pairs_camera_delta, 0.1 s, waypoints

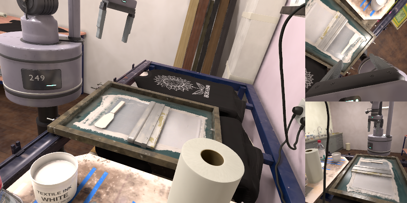R -150 -242 770, -29 86 41, -75 6 -66, 97. Camera 1469, 15 -88 -45

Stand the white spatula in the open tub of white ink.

position x=-1 y=+8 z=+7 rotation rx=+0.6 ry=-5.0 rz=+0.0
